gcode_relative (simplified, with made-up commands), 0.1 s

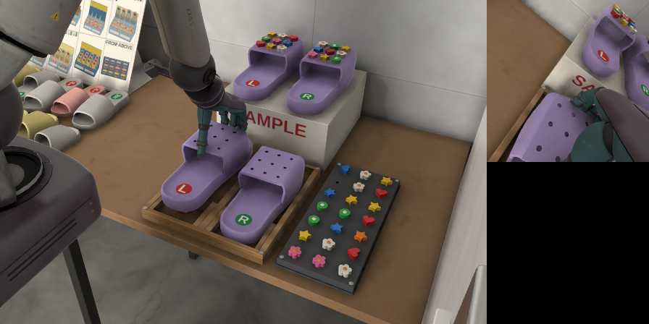R 495 -68 89, -3 5 -100, 100 1 -3, 95, tips 15 -10 124, 21 101 125, 4 98 125, -13 101 122, -27 95 107. Base. Camera -233 -516 656, 71 37 -59, 46 -89 0

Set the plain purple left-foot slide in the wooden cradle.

G91 G1 X0.0 Y0.7 Z-3.9 A0.0 B0.0 C0.0 S80.3
